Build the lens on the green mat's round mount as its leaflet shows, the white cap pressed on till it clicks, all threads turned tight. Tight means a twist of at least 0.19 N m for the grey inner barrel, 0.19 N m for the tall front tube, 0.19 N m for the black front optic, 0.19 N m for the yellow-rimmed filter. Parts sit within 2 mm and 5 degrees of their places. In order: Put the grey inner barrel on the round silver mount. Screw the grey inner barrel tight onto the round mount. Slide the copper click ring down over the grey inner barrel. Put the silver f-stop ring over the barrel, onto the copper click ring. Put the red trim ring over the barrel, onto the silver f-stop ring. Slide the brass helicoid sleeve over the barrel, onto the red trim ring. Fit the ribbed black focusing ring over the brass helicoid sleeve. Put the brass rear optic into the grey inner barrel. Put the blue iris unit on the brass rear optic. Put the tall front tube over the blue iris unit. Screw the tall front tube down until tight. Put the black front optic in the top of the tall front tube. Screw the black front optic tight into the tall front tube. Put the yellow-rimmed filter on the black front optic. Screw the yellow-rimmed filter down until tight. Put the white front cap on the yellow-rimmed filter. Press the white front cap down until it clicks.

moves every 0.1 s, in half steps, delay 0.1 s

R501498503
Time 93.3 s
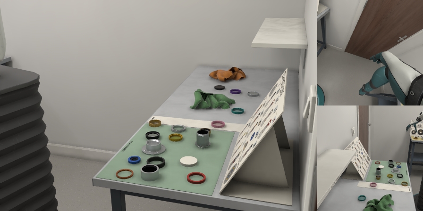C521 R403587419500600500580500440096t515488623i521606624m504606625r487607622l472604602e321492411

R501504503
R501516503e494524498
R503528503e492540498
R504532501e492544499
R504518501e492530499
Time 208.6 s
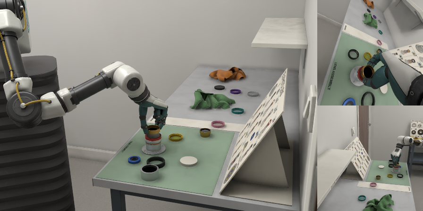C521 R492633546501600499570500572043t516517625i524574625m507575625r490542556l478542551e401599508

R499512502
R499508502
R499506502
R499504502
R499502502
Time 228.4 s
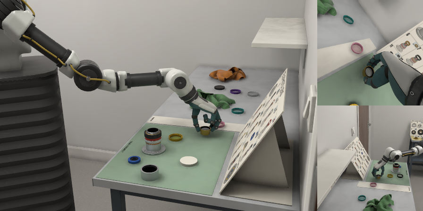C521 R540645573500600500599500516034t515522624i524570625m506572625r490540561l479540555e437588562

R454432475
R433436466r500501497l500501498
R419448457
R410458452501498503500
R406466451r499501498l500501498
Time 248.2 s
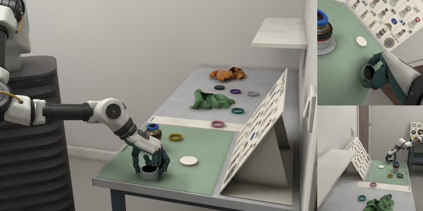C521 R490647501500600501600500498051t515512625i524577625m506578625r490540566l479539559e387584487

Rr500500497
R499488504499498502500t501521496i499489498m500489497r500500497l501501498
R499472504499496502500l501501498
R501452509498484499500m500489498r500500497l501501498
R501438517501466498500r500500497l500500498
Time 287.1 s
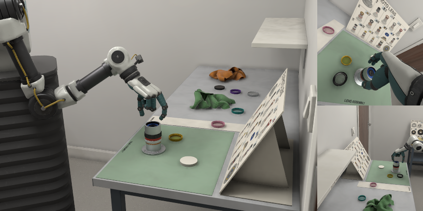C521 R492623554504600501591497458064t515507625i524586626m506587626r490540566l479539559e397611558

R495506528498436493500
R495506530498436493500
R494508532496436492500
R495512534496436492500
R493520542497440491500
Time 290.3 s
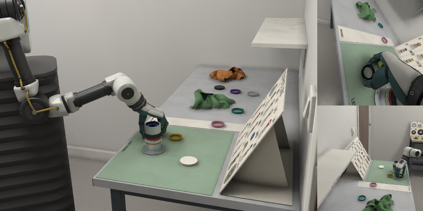C521 R491649571500600500588500548048t515515624i524577626m506578625r490540565l479539559e393612549

R499494502t501517498i499491499m500491498r500500497l501500497
R499482502500498500500t500515498m500490498r500500497
R500464500500492500500r500500497l501500497
R499444496500476500500t500516497r500500497
R501428492500460500500
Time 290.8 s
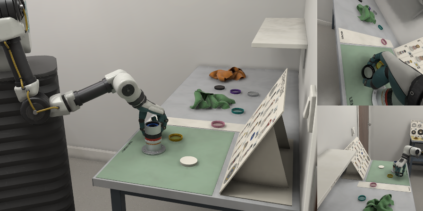C521 R491645571500600500585500552046t515516624i524576626m506578625r490540561l480539555e394612549

R500426485500448500500r500501497l500501498
R501430477500440500500
R500436468500434500500
R501442465502434501500t501517498r499501498l500501499
R501448458502436501500
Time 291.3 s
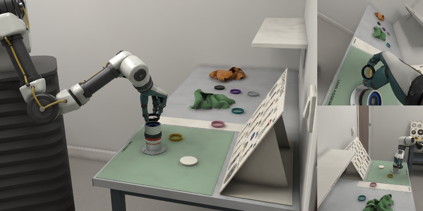C521 R491628565500600499549500587046t515515624i524576626m506578625r490541558l479540552e407606531

R501456452500436500500
R501464444500438500500t502517497r500501499l500501499
R501474437501442503500
R500490441501452503500
R501506452500464500500
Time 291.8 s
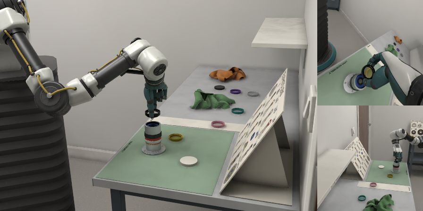C521 R492619551500600500496500600046t515516624i524576626m506578625r490542556l478542551e420593515

R498512472500480500500
R499510491500492500500
R497504501
R497500501498500499500
R497498501
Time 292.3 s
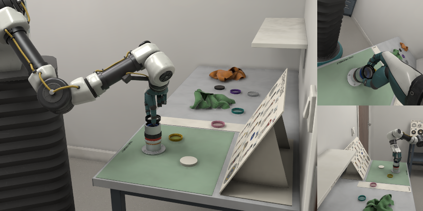C521 R492622546500600500483499599046t516516624i524576626m506578625r490542556l478542551e423590514

hold
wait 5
R496500501499500502500
R496504501497500503500t500517497r500501500
R496504501
R497502503
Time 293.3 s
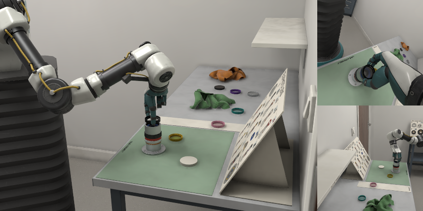C521 R492623545499600499483501599046t516516624i524576626m506578625r490542556l478542551e423591515

R497502501
R497502501
R497502501
R497504501
hold
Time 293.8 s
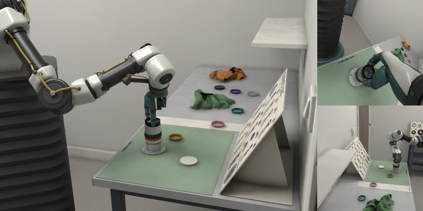C521 R492625546498600499483501599046t515516624i524576626m506578625r490543556l478542551e423591516

hold
hold
R499498502500518500500
R499498502500538500500
R497498503500560500500
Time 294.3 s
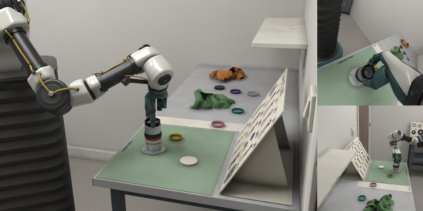C521 R492625546498600499491501600046t515515624i524576626m506577625r490543556l478542551e422592515

R499498504500578500500
R499498504500594500500
R499498504500602500500
R501498504500606500500
R501498504501606498500
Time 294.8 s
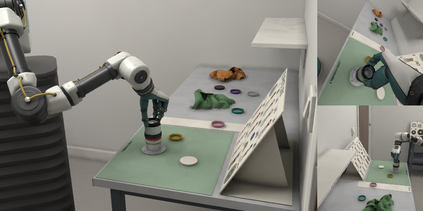C521 R492625546497600500564502577046t514516624i524576626m506578625r490543556l478542551e407594505

R501498504499604497500
R503498503498604499500
R503498503499604502500t503517497
R501498503499606502500
R502498501497608501500
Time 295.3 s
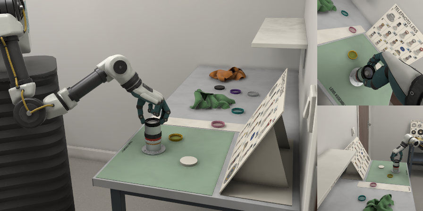C521 R492625546499600503600501494046t514515624i524576626m506577625r490543556l478542551e397608528

R502498501497610501500
R501498503497610501500
R501498503497612501500
R499498502497604501500
R499496502499588502500
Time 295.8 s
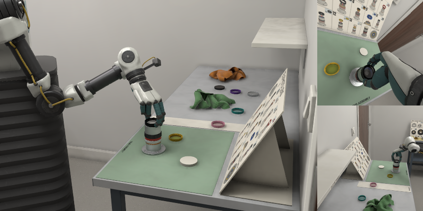C521 R493625546502600503549501413046t515515624i524576626m506577625r490543556l478542551e404609558

R499496502499560502500
R499496502499528502500
R499496502499508502500
hold
Rt504517498m500492499
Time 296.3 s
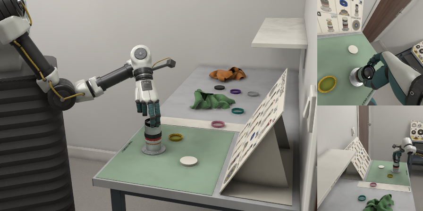C521 R493625545502600501516501401046t514515624i524575626m506577625r490543556l478542551e413605562

Rt502509499i499496499m500496499
R499496504499498502500t499500500i500499500m500499500
R497496503499496502500t500498500i500502500m500502500
R497496503499490502500t500496500i500504500m500504500
R495498503499472502500t500494500i500509500m500507500r500499502l500499501
R495496503497446501500t500495500i500507500m500505500r500498504l501497503
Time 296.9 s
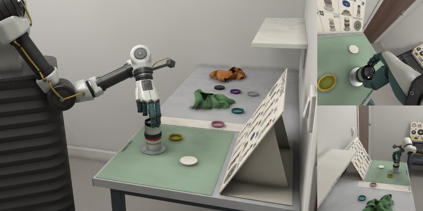C521 R493625546501600501521501402053t514512624i524579626m506580626r490543556l478542551e413605562

R496496501497418501500t501498500i500504500r500499503l500498505
R496496501500396500500t501501500r500499506
R496496501500384500500r500499505l500500502
R497496501501384498500r500499505l500501503
R497496501501386498500r500500502
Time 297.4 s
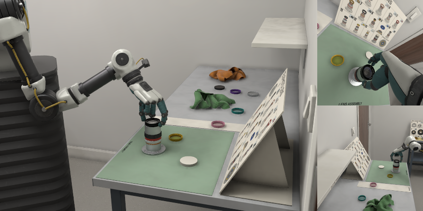C521 R492625546499600500587501451060t515509624i524584626m506584626r490540564l478539556e400610552

R499498502500392500500r500500502
R499498502500396500500l500500501
R499496504502398501500
R497496503502398501500l501499502
R497498501502398501500l501499501
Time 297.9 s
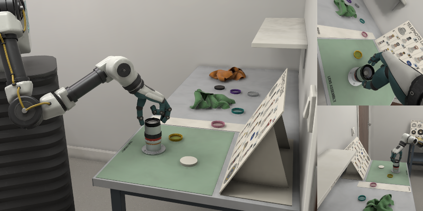C521 R492625546500600499590500544060t515510624i524584626m506584626r490540566l478540558e398604516

R500498500502398501500
R502496501501396503500
R502496501501394503500
R499494502502394501500
R499494502502404501500
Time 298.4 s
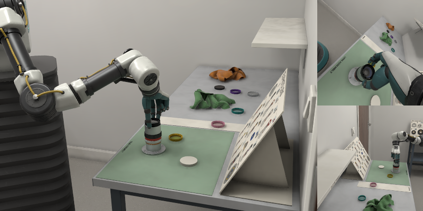C521 R492626545500600499517501599060t515510624i524584626m506584626r490540566l479539559e412592507

R499494502502422501500
R497496501501454503500
hold
hold
hold
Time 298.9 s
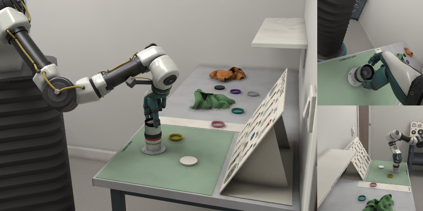C521 R492625546500600501471499596060t515510624i524584626m506584626r490540566l479539559e426591518

hold
Rt500505500i500496500m500495500
hold
Rt500505500i500495500m500495500
Rt500504500i500495500m500495500
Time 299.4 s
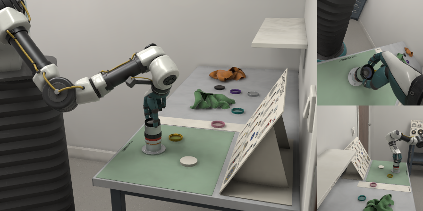C521 R492625546499600501471499596052t515513624i524581626m506580626r490540566l479539559e426591518

Rt500499500i500495500m500495500
Ri500495500m500494500
Rt500504499i500498499m500498499
Rt501512499i499497499m500497498r500500497l500500498
Rt501517498i499495499m500495498
Rr500500497l501500497
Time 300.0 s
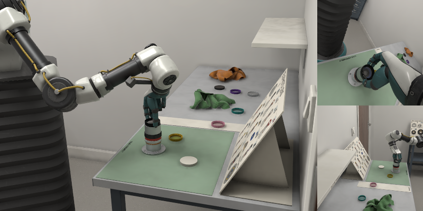C521 R492625546499600500471499596048t515514624i524577625m506577625r490540566l479539559e426591518

R497496501498506499500i499492499m500492498r500500497
R499496504498526499500r500500497l501501498
R497496501501552498500r500500497l500500498
R497496501501582498500r500500497l500500498
R497496501500600500500
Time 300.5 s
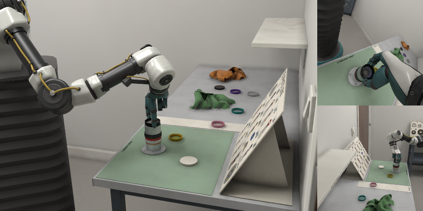C521 R492625546500600500490500599047t515515624i524577625m506577625r491540561l479540555e421592513

R497496501500606500500t501515498r500501497l500501498
R499496502501606498500
R499496504501606498500
R499496504501604498500r499501499l500501499
R499496504498604499500
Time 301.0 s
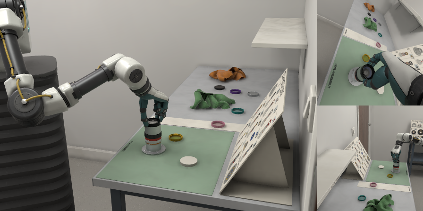C521 R492625545499600500574500568047t514515624i524577625m506577625r491541557l479540552e402596506

R499496502498604499500
R499496502498604499500t503515498r500501499l500501499
R499496502498604499500
R499496504497606501500
R499498504497608501500
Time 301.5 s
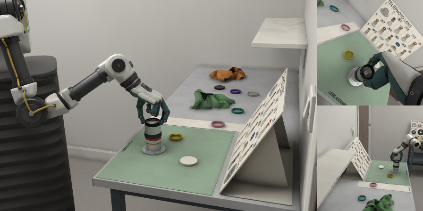C521 R492625545500600501598500481047t515515624i524577625m506577625r490542556l478542551e397610537

R499498504497610501500
R499496504497610501500
R499496504497600501500
R501496504497586501500
R499496502499558502500
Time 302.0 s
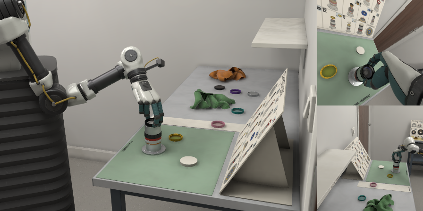C521 R492626545500600501541500409047t515515624i523577625m506577625r490542556l478542551e408607561

R499494502499526502500
hold
R499496504
Rt503514498i500494499m500493499r500501500
Rt501507500i500497500m500497500
Rt500499500i499500500m500500499r500499500
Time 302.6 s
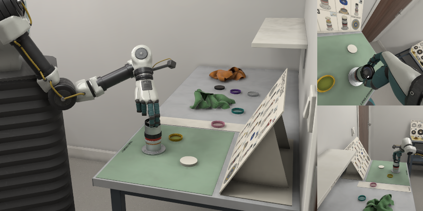C521 R492625545500600500516500401047t514515624i524577625m506577625r490543556l478542551e413605563

R499496504500496500500t500497500i499502500m500502500r500499500
R499496504500490500500t500496500i500504500m500504500
R497496501500468500500t501495500i500506500m500506500r500499502l500499502
R497498501500442500500i501505500r500499503l501498503
R496498501500416500500t501498500r500499507l501498506
R496496501500394500500r500499506l500499503
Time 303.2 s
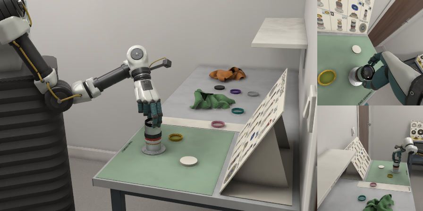C521 R493625546499600500538500407059t514509624i523583625m506584625r490541558l478541553e409607561

R496496499501384498500
R498496499501382498500t500501500r500500502l500500502
R499496502501386498500r500500502
R499496502500392500500
R499498504502398501500r500500502l500500502
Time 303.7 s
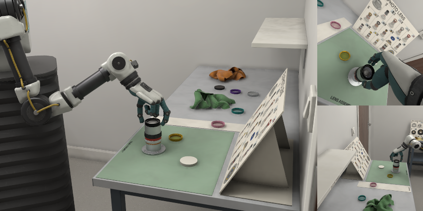C521 R492625545500600500598500482060t515509624i524584625m506585625r490540564l478540557e397610537

R499498504502400501500
R497496501502400501500
R498496499502398501500l501499501
R500496500502396501500
R502496501502396501500
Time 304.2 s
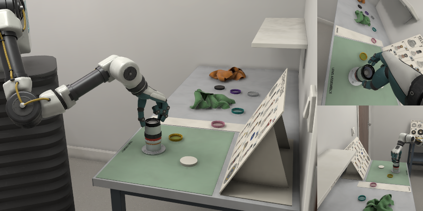C521 R492625546500600499573500569060t515510624i524584625m506585625r490540566l478539560e402597506

R502496501501392503500
R500496500501394503500
R499496502502406501500
R499496502500426500500
R497494501500458500500
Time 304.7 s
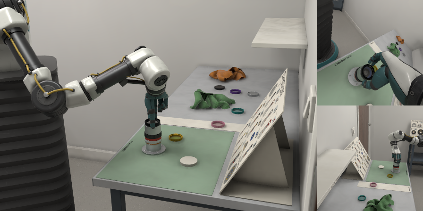C521 R492626546500600500490500599060t515510624i524584625m506585625r490540566l479539560e421592513

hold
hold
hold
hold
Rt500502500i500497500m500498500
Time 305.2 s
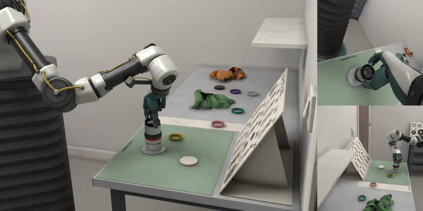C521 R492625545500600501471500596060t515510624i524584625m506585625r490540566l479539560e425591518

Rt500505500i500495500m500495500
Ri500495500
Rt500504500i500495500m500495500
Rt500504500i500495500m500495500
Rt500499500i500495500m500495500
Rt500499500i500499500m500500501
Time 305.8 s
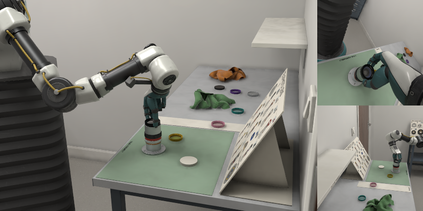C521 R492625546500600500472500596049t515514625i524578625m506578625r490540566l479539560e425591518

Rt500506500i499498500m500499500r500500499l500500499
Rt501513499i499496500m500496499r500500497l500500497
Rt501516498i499493499m500494498
Rm500493498r500500497l501500497
R497498501500516500500t501515498i499490499m500491498r500500497l501501497
R497498501500542500500
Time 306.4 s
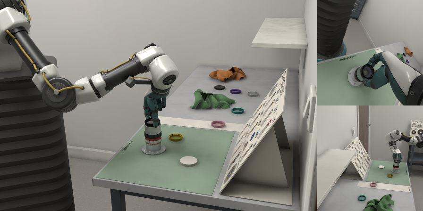C521 R492625546500600500473500596047t515515625i524578625m506577625r491540563l479539557e425591518

R497498501500572500500i499491499r500500497l500500498
R497498501500594500500m500492498r500500497l500500498
R497498501500606500500
R497498501500606500500r499501497l500501498
R497498501500606500500
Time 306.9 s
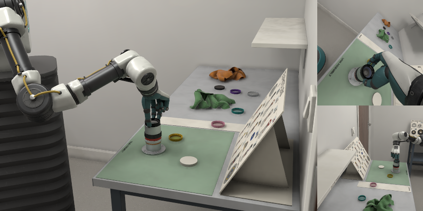C521 R492625545499600500545500589046t514515625i524577626m506577625r491540559l479540553e411592505

R499498504501606498500
R499498504499606497500t503515498r500501499l500501499
R499498504498604499500
R499498502498602499500
R499498502498602499500m500493499r500502499l500501499
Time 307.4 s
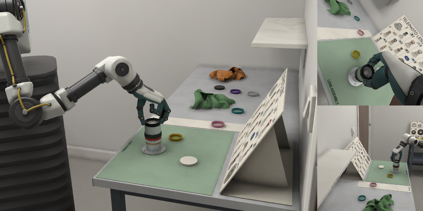C521 R492625545500600501599500517046t514515625i524577626m506577625r490541557l478541551e397605519

R499498504497606501500
R499498504499610502500
R499498504497612501500
R499498504497612501500
R499498504497606501500
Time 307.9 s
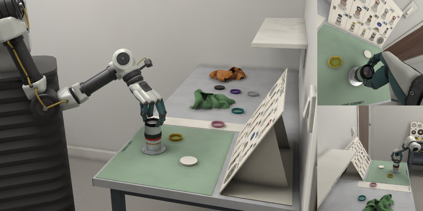C521 R492625545500600501569501428047t514515625i524577626m506577626r490543556l478542551e401610553

R499498504498592499500
R499498504498570499500
R499498504499538502500t504516497
hold
hold
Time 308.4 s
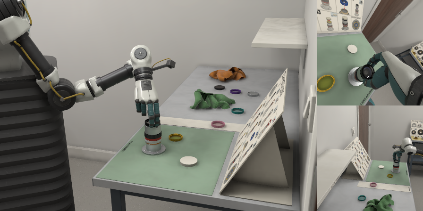C521 R492625545500600500516500401046t514515624i524577626m506577626r490543556l478542551e413605563

Rt503514498i499492499
R501498503500498500500t501506500i500497500m500497500
R501498503500492500500t500499500i500501500m500501500
R499498502500484500500t500497500i500503500m500503500
R499498504500460500500t500496500i500504500m500505500
R499496504500432500500t500494500i500507500m500507500r500499502l500499501
